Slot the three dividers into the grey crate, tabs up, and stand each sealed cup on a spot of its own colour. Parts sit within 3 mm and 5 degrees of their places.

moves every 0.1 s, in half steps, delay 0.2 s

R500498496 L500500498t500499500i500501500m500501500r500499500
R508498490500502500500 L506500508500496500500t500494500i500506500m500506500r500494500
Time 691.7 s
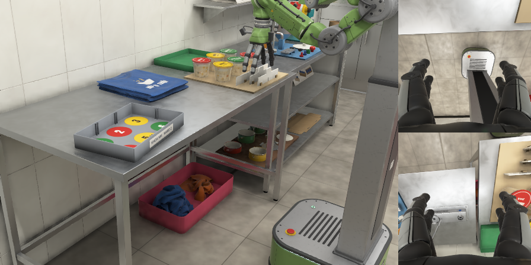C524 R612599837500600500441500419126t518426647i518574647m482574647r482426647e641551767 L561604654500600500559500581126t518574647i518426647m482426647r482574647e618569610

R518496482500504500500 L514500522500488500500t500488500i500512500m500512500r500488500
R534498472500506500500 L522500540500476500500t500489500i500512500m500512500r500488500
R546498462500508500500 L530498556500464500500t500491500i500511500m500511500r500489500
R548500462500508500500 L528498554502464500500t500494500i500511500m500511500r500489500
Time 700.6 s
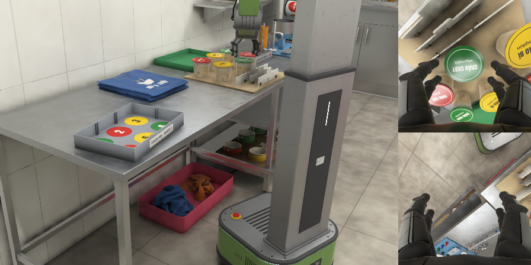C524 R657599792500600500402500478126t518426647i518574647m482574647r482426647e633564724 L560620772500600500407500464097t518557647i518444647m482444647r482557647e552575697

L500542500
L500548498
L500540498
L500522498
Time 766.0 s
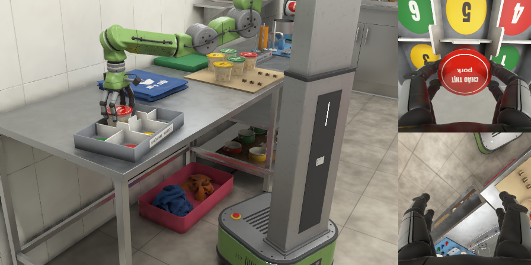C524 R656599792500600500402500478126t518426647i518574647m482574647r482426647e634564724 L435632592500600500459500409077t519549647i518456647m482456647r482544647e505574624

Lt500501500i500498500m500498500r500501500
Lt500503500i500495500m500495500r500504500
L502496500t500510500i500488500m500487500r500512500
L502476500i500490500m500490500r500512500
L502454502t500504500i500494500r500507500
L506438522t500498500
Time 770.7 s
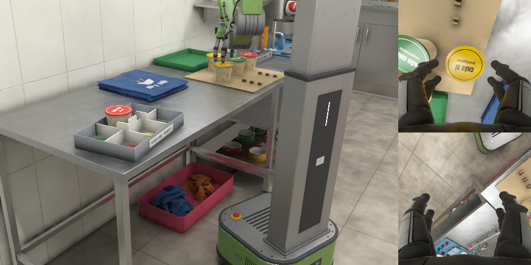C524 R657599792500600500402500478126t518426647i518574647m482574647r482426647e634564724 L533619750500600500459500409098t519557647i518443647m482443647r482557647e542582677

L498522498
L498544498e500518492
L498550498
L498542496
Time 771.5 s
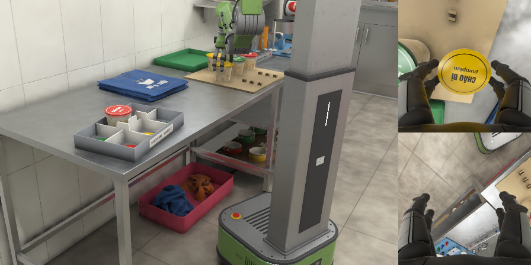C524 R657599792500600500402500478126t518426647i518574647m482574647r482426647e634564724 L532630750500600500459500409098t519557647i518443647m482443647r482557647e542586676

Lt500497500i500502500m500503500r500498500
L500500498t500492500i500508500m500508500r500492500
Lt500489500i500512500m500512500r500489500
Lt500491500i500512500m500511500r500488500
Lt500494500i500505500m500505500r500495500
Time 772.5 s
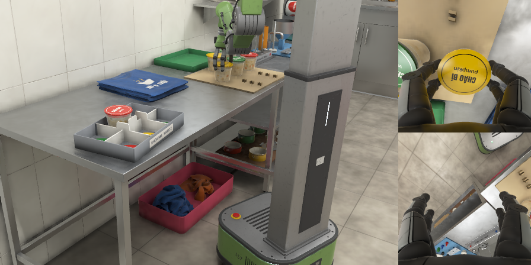C524 R657599792500600500402500478126t518426647i518574647m482574647r482426647e634564724 L532630750500600500459500409081t519551647i518454647m482454647r482545647e542587675

L498450496r500471495
L496420496r500471495
L488398492
L454402474
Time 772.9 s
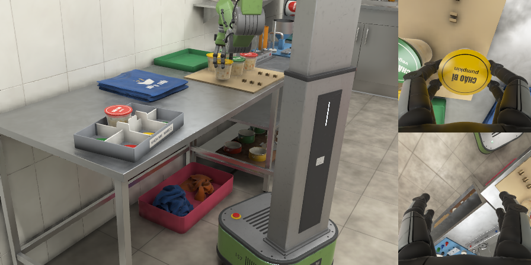C524 R657599792500600500402500478126t518426647i518574647m482574647r482426647e634564724 L532625750500600500459500409075t519548647i518457646m482457646r482544646e542585676

L420424453
L396458435
L387484427
L387496419
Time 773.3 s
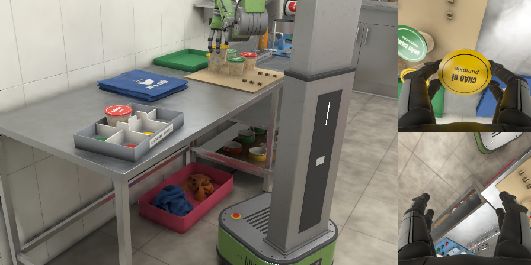C524 R657599792500600500402500478126t518426647i518574647m482574647r482426647e634564724 L523607745500600501459501409075t519548647i518457646m482457646r482544646e540573674

L389498415
L395498411
L399498407
L403498401
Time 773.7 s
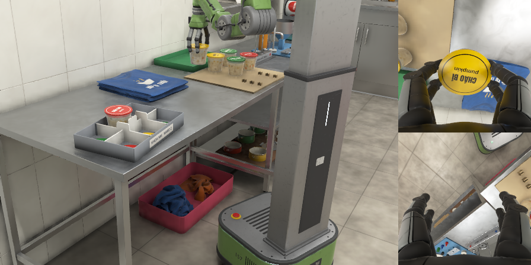C524 R656599792500600500402500478126t518426647i518574647m482574647r482426647e634564724 L499605728501600501459501409075t519548647i518457646m482457646r482544646e534570665

L409498395
L415498389
L421498385
L427498381
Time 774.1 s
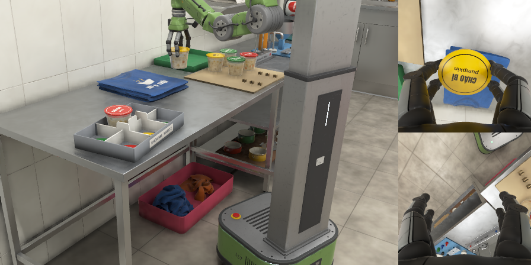C524 R657599792500600500402500478126t518426647i518574647m482574647r482426647e634564724 L479605708500600501459501409075t519548647i518457646m482457646r482544646e531569658

L435498378
L445498372
L453498370
L461498368e488500474
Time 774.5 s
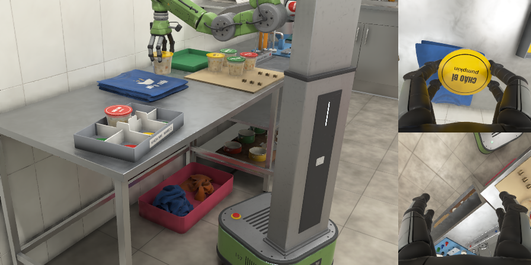C524 R657599792500600500402500478126t518426647i518574647m482574647r482426647e634564724 L463605683500600501459501409075t519548647i518457646m482457646r482544646e529568652

L469498364e486506474
L479498362
L487498362
L495498362
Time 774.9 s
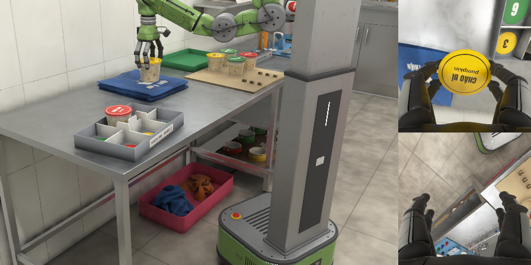C524 R657599792500600500402500478126t518426647i518574647m482574647r482426647e634564724 L454605655500600501459501409075t519548647i518457646m482457646r482544646e526568646

Re500498500 L501496360498500500500e486500466
L507496360
L513498362
L521498362
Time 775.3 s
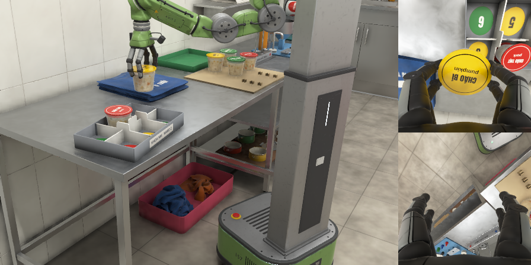C524 R656599792500600500402500478126t518426647i518574647m482574647r482426647e634564724 L452605626500600501459501409075t519548647i518457646m482457646r482544646e524567639

L527498364
L529502374
L529508392
L521518426e498500474
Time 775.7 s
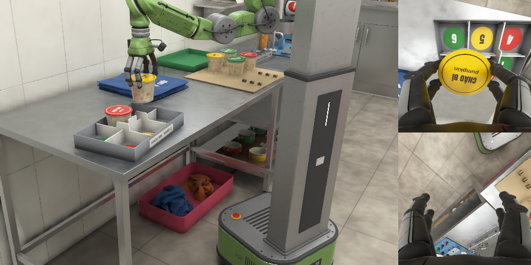C524 R656599792500600500402500478126t518426647i518574647m482574647r482426647e634564724 L456605597500600501459501409075t519548647i518457646m482457646r482544646e521565630

L512526460
L506518484
hold
hold
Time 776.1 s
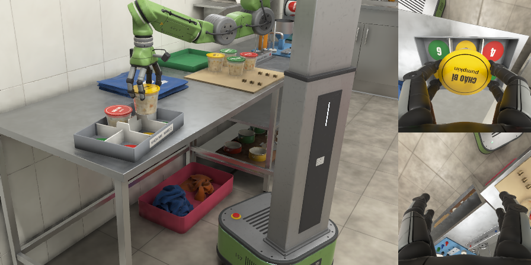C524 R656599791500600500402500478126t518426647i518574647m482574647r482426647e634564724 L460609581500600501459501409075t519548647i518457646m482457646r482544646e520566624

hold
hold
L502498500
L502508500
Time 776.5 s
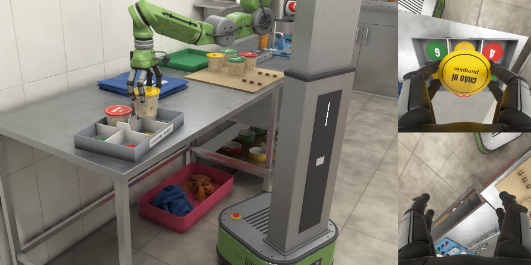C524 R656599792500600500402500478126t518426647i518574647m482574647r482426647e634564724 L461610580500600500459500409075t519548647i518457646m482457646r482544646e521566624

L502524502
L502544502
L502562500
L502568500
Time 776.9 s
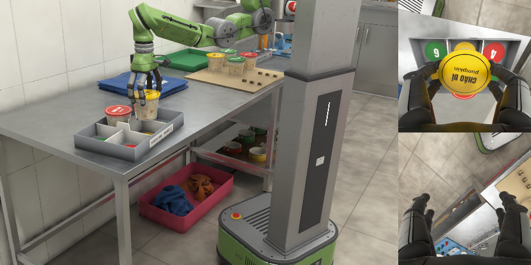C524 R656599792500600500402500478126t518426647i518574647m482574647r482426647e634564724 L461614580500600500459500409075t519548647i518457646m482457646r482544646e521568624

L502564500
L502550500
L502532500
L502516500
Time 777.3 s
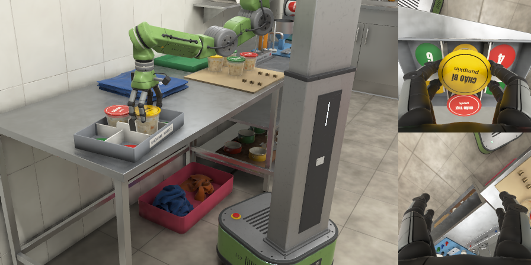C524 R656599792500600500402500478126t518426647i518574647m482574647r482426647e634564724 L461629580501600500459501409075t519548647i518457646m482457646r482544646e522575625

hold
L502500500
hold
hold
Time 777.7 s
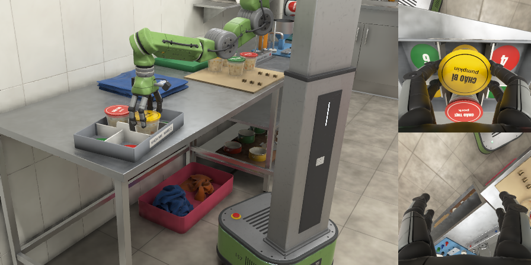C524 R657599792500600500402500478126t518426647i518574647m482574647r482426647e634564724 L461632580500600500459500409075t519548647i518457646m482457646r482544646e522578625

Lt499492500i500514499m500514499r500485499
Lt500501500i500501500m500501500r500500501
Li500499500m500499500r500501500
Lt500501500i500499500m500499500r500501500
Lt500501500i500499500m500498500r500501500
Lt500502500i500498500m500498500r500502500
Lt500508500i500489500m500490500r500510500
L500496500t500510500i500488500m500489500r500511500
L502476500t500505500i500492500r500508500
L500454504t499500500
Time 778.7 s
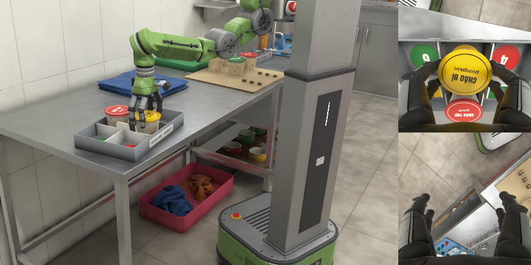C524 R657599792500600500402500478126t518426647i518574647m482574647r482426647e634564724 L461632580500600500459500409086t519553647i518451647m482451647r482549647e522578625

L494438522500498500500m500499500
L486434548
L477458584500494500500
L473484614500490500500
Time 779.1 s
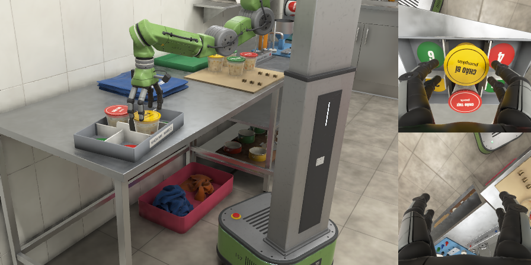C524 R656599792500600500402500478126t518426647i518574647m482574647r482426647e634564724 L460624582500600500460500408098t518558647i518443647m482443647r482557647e522574626

L475498628500490498500
L479500630502490500500
L485502632502488500500e512506536
L493502632502488500500
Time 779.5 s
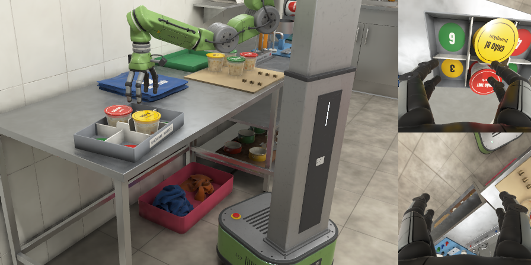C524 R657599792500600500402500478126t518426647i518574647m482574647r482426647e634564724 L455618604500600499465499406098t518557647i518443647m482443647r482557647e524574634

L499500630502488500500
L507500630504488500500
L513500630502488500500
L519500630502490500500
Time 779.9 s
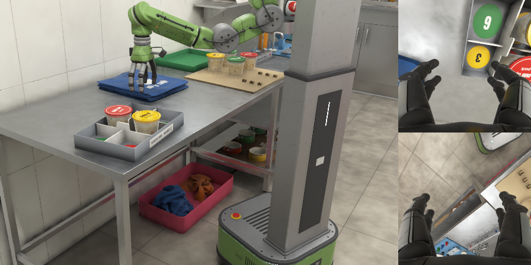C524 R657599792500600500402500478126t518426647i518574647m482574647r482426647e633564724 L452618633500600499474499404098t518557647i518443647m482443647r482557647e526576641

L527500628502490500500
L533500626504488500500e510500524
L541500624504488500500e510498524
L547498622502488500500e508500524
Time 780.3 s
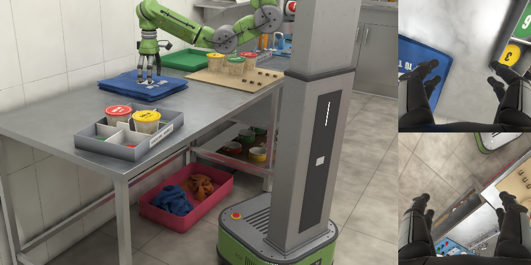C524 R656599792500600500402500478126t518426647i518574647m482574647r482426647e633564724 L456618661500600498481498402098t518557647i518443647m482443647r482557647e528578647

L553500620502488500500e506500526
L557500618502488500500e504500528
L563500614504490498500e504502530
L569500613504490498500e506498530
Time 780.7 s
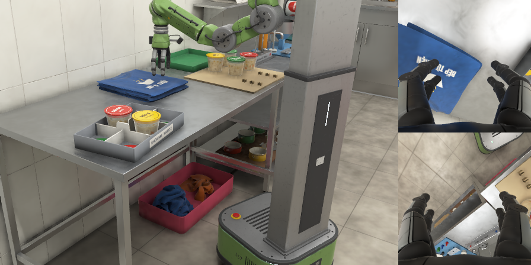C524 R657599792500600500402500478126t518426647i518574647m482574647r482426647e633564724 L465618687499600499491499400098t518557647i518443647m482443647r482557647e530578652

L573498609502488500500
L579500607502488500500
L583500603502488500500
L585498599502488500500
